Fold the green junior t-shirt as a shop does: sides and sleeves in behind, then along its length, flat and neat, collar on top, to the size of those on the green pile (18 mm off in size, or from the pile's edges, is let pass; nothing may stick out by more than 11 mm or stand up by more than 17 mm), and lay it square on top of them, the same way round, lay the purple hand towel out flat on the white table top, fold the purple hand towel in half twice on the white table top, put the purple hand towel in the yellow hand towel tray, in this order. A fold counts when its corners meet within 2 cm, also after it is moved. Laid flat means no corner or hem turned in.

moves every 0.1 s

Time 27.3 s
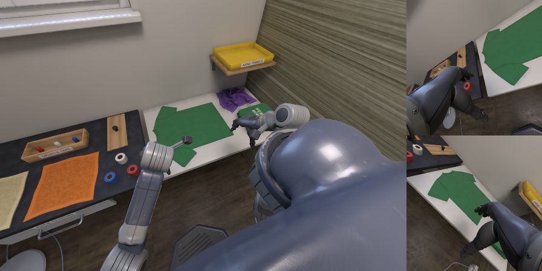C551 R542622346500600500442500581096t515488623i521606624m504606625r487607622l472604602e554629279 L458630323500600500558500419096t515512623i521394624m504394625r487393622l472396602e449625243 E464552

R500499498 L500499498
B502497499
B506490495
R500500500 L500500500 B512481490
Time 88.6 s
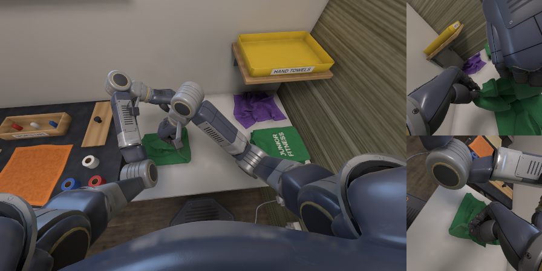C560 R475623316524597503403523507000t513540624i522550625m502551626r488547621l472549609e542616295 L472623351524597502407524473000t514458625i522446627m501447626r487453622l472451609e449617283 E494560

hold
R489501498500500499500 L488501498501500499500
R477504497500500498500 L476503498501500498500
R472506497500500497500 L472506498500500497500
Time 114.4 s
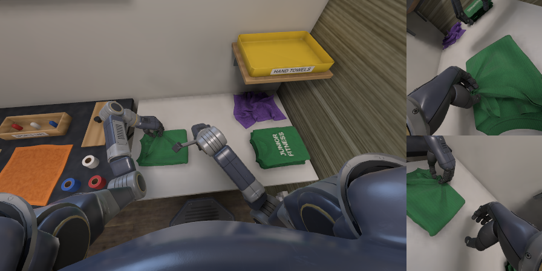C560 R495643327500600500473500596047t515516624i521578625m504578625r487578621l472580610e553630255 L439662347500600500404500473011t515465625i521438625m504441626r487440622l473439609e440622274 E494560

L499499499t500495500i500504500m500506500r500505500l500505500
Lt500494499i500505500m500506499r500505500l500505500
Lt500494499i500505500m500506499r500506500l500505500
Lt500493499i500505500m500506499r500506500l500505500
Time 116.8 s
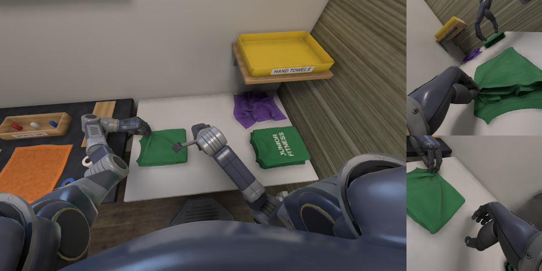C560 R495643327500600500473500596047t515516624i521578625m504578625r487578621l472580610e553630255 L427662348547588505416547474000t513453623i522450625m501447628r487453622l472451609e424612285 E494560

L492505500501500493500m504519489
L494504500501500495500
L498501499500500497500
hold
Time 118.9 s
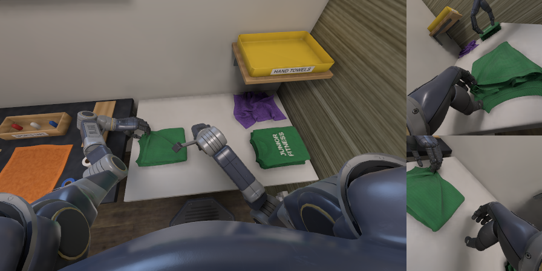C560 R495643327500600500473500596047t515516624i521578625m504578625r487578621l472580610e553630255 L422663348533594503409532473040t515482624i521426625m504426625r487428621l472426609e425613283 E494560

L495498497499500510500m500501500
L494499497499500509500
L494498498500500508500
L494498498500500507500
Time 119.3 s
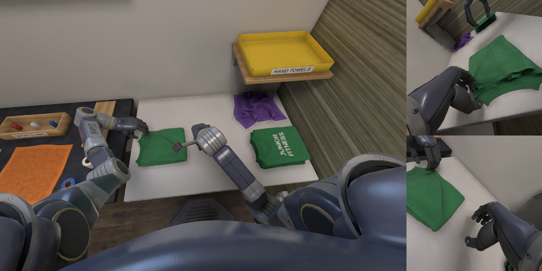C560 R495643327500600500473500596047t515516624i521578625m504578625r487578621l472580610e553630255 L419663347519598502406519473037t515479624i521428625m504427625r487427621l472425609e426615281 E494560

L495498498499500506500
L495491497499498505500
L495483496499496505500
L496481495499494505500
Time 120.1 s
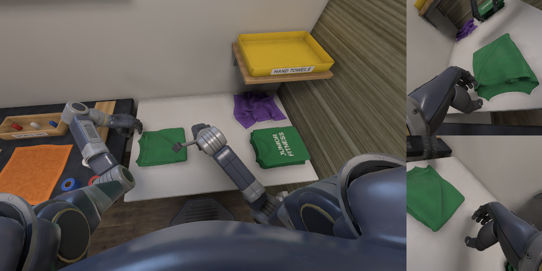C560 R495643327500600500473500596047t515516624i521578625m504578625r487578621l472580610e553630255 L415652344506600501410505457037t515479624i521428625m504427625r487427621l472425609e430619276 E494560

L504488491500487501500
L505489490500486502500
L506490489499485502500
L506492489499485502500
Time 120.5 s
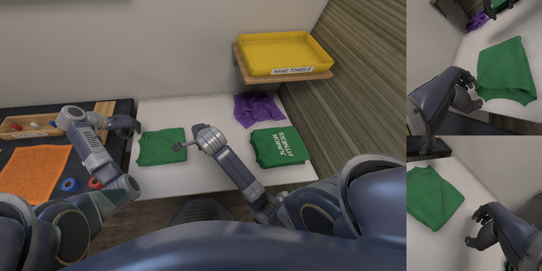C559 R495643327500600500473500596047t515516624i521578625m504578625r487578621l472580610e553630256 L417648340503600501422503438037t515479624i521428625m504427625r487427621l472425609e436623270 E494560

L506493490499485502500
L506494490499484501500
L505495490500484501500
L505495490500484501500
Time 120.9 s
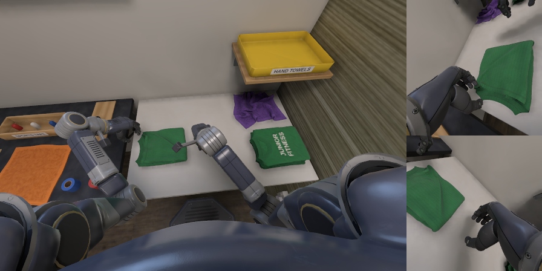C559 R495643327500600500473500596047t515516624i521578625m504578625r487578621l472580610e553630256 L419645335501600500439501421037t515479624i521428625m504427625r487427621l472425609e440627262 E494560

L506496491500484500500
L506497492500485500500
L505497492500486500500
L505497492500486500500
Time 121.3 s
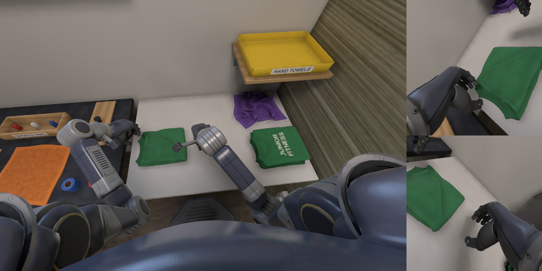C559 R495643327500600500473500596047t515516624i521578625m504578625r487578621l472580610e553630256 L421644332501600500459501409037t515479624i521428625m504427625r487427621l472425609e444629254 E494560

L505497492500486500500
L506498493500487500500
L505498494500488500500
L504498495500489500500
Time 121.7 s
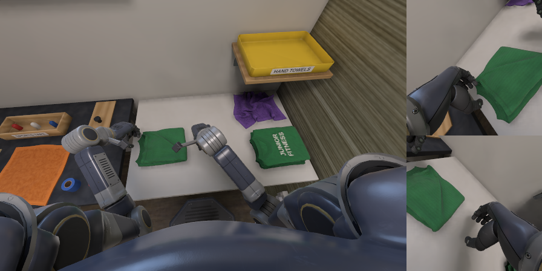C559 R495643327500600500473500596047t515516624i521578625m504578625r487578621l472580610e553630256 L423643329501600500479500402037t515479624i521428625m504427625r487427621l472425609e447629247 E494560

L504499495500490500500
L504499496500492500500
L504499496500493500500
hold
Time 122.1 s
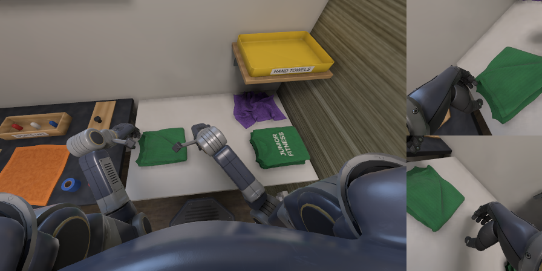C559 R495643327500600500473500596047t515516624i521578625m504578625r487578621l472580610e553630256 L424643328501600500492500400037t515479624i521428625m504427625r487427621l472425609e448630242 E494560

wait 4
L500500499
hold
hold
hold
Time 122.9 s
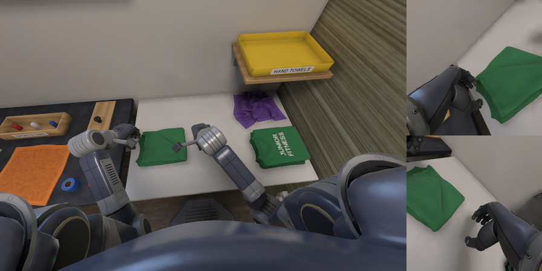C559 R495643327500600500473500596047t515516624i521578625m504578625r487578621l472580610e553630256 L424643328501600500492500400037t515479624i521428625m504427625r487427621l472425609e448630242 E494560

R493500503500498500500t500492500i500507500m500508500r500508500l501505500 L503501503500502501500t500509500i500491500m500491500r500491500l500491500
R484500508500495500500 L506502506500504501500t500513500i500487500m500487500r500487500l501489500
R478502510500494500500i500506500m500506500l501504500 L507504509500506500500
R475504511501493500500l500503500 L508506510500507500500
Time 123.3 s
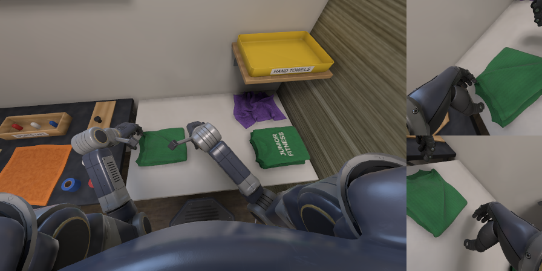C559 R489643331500600500467501594061t515509624i521585625m504585625r487585621l473585610e550629262 L426644330500600500487500401059t515490624i521416625m504416625r487416622l473415609e447630244 E494560

R474505512501492500500 L509507510500508500500l500497500
R474507512500492500500 L509509509500509500500l499498500
R475510511500491501500 L509512509500509500500
R477512510500491501500 L509513509500509500500
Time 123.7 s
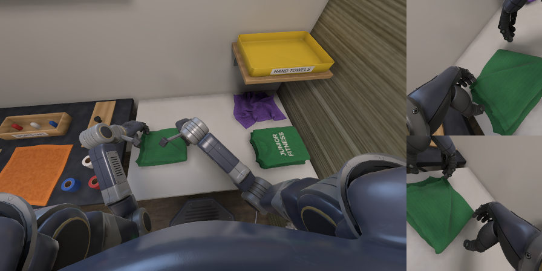C559 R477647336500600500455500589062t515508624i521585625m504585625r487586621l473588610e547627270 L430649335500600500474500403062t515492624i521415625m504414625r487414621l472412609e447630246 E494560

R480514509500491500500 L507514507501510500500
R484515508501491500500 L506516505501509500500
R488516506501493501500 L505517503500506500500
R491519505500496501500 L504518502500503500500
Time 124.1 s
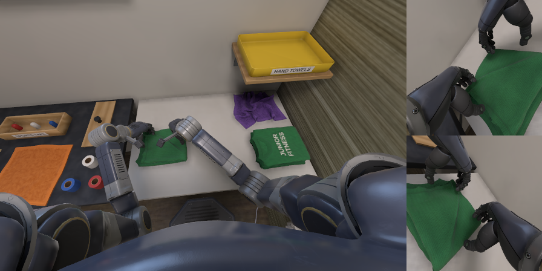C560 R469654340501600500444500583062t515508624i521585625m504585625r487586621l473588610e545626274 L433656338500600500462500408062t515492624i521415625m504414625r487414621l472412609e447629248 E494560

R493521504500498501500e501498505 L503518501500502500500
R495522503501498500500 L503518500
R497521502 L502516500500501500500
R498518500500499500500 L502514500501501500500
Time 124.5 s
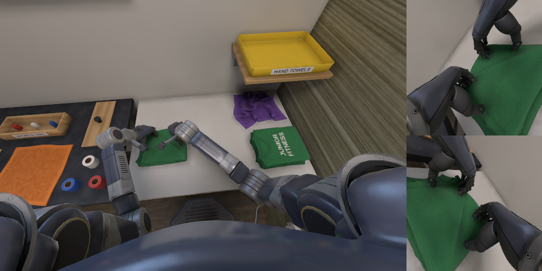C560 R467664342501600500442500581062t515508624i521585625m504585625r487586621l473588610e545626276 L434664338500600499460500408062t515492624i521415625m504414625r487414621l472412609e447629246 E494560

R499510499 L501507499
hold
R501500499 L500500499
hold
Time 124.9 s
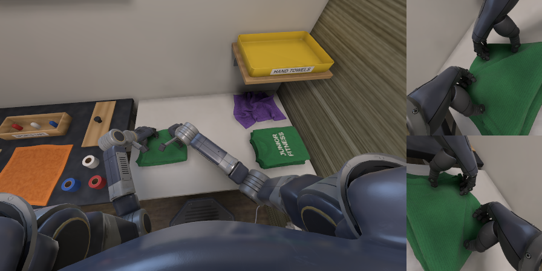C559 R466667342501600500441500581062t515508624i521585625m504585625r487586621l473588610e545626276 L434666339500600500459501409062t515492624i521415625m504414625r487414621l472412609e447630246 E494560

Li499500500
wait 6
Li501500500
Ri501501500
hold
R500501499m501501501
R500502499 L501502500
R501502498 L501502498
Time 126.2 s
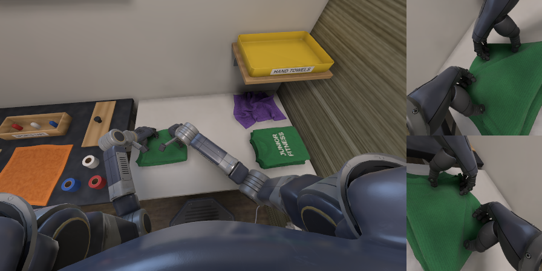C559 R466667342500600500441500581062t515508624i522586625m504586626r487586621l473588610e545626276 L434667339500600500459501409062t515492624i521415625m504414625r487414621l472412609e447630245 E494560

R502501495 L502501495i500499500
R503501493i499500500 L502500493
R503501491 L503500491
R503501490m499500499 L503500490
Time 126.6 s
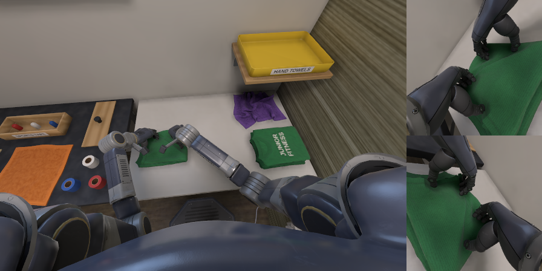C559 R467667340500600501441500581063t515508624i521586625m505586626r487586621l473588610e546627273 L434667336500600501459501409063t515492624i521414625m504414625r487414621l472412609e448630243 E494560

R503501489 L504500491i500501500
R503501491m499499499 L503500492
R503501492i500499500m500499500 L503500493
L502500495
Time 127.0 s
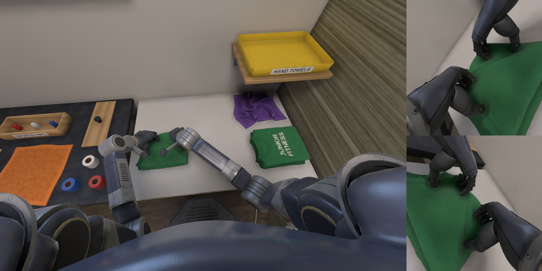C559 R468667336500600500441500581063t515508624i521586625m504586625r487586621l473588610e547627271 L435667333500600501459501409063t515492624i521414625m504414625r487414621l472412609e448630239 E494560

Lm500501500
Rt500500501
hold
Ri501498501m500499501 Li499501501m500501501
R501500498t500498500
Rt500503499i500497500m500499500r500495500l500495500 B499500500
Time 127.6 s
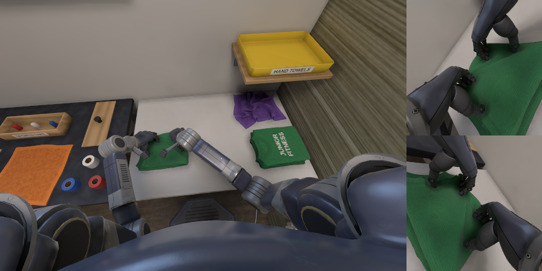C559 R468667336500600500441500581062t515508625i521585626m504586626r487586621l473588610e547628270 L436667333500600501459501409062t515492624i520414626m504415626r487414621l472412609e448630239 E494560

Rt501511499i500494499m500497499 Li500501500 B497499500
Rt501519498i500490499m500495499 B496499500
Rt501517498i500489499m500493499r500495500l500496499 Lm501500499 B495499500
Rt500509499m500493500r500493500l500494500 B493499500
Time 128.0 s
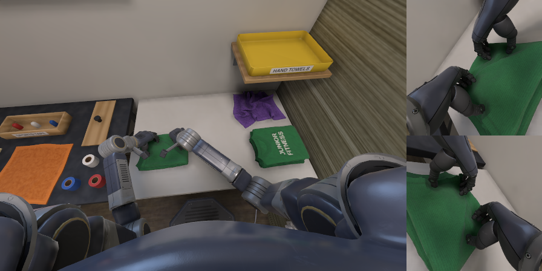C559 R468667336500600500441500581040t516524623i521577625m504581624r487580621l473582609e547628270 L436667333500600501459501409062t515492624i520415626m504415626r487414621l472412609e448630239 E494560

Rt500501500i500494500m500494500r500491500l500492500 Li501500499 B492498500
Rt499497501m500495501r500492500l500493500 B492498500
Rr500494500l500494500 B492498500
Rm500497500r500496500l500496500 B491498500
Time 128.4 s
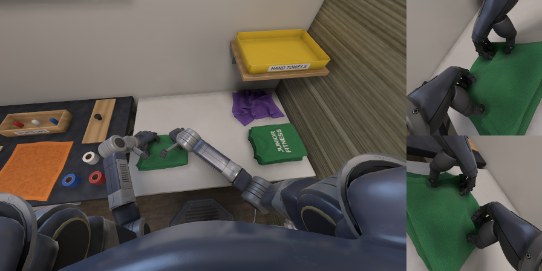C559 R468667336500600500441500581034t515524624i521573625m504574625r487570622l473573609e547628270 L436667333500600500459501409062t515492624i521415625m505415625r487414621l472412609e448630239 E494560

Rt500499500i500498500r500497500l500497500 Lm499500500 B490497500
Rt500499500m500498500l500498500 B490497500
Rt500498500 B490498500
Rr500499500l500499500 B490498500
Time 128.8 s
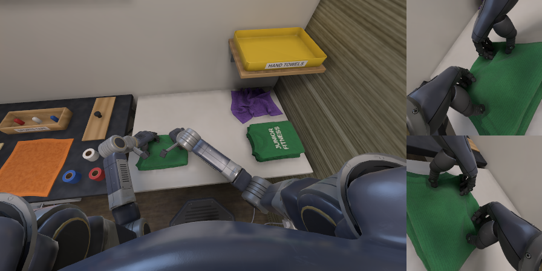C559 R468667336500600500441500581034t515523624i521572625m504573625r487568621l473570609e547628270 L436667333500600501459501409062t515492624i521415625m504414625r487414621l472412609e448630239 E494560

B490498500
B491498500
Li499501500 B492498500
Li499501501 B492498500
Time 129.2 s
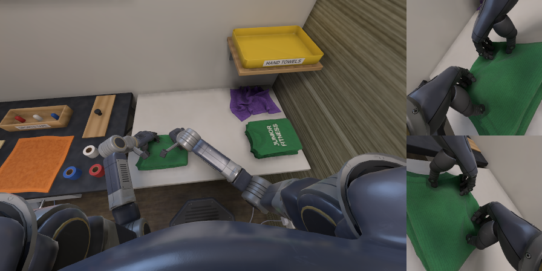C559 R468667336500600500441500581035t515522624i521572625m504573625r487567621l472569609e547628271 L436667333500600501459501409062t515492624i521415625m504414625r487414621l472412609e448630239 E494560

Lm500500501 B493498500
B494498500
B496499500
B497499500
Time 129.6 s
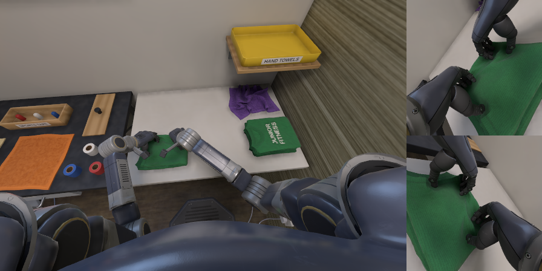C559 R468667336500600500441500581035t515522624i521572625m504573625r487567621l472569609e547628271 L436667333500600501459501409062t515492624i521415626m504414626r487414621l472412609e448630239 E494560

B498499500
B498500500
Lm500501499 B492499500
Li500500499 B478495500
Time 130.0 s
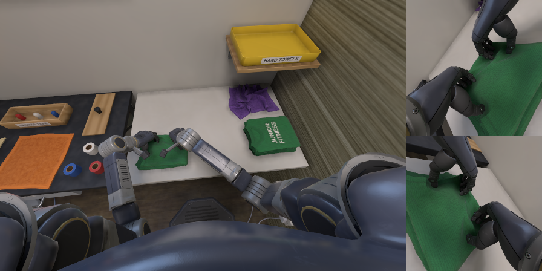C560 R468667336500600500441500581035t515522624i521573625m504573625r487567621l472569609e547627269 L436667332500600500459501409062t515492624i521415626m504414626r487414621l472412609e448629238 E494560

B464491500
B454489501
B452488501
B457489500
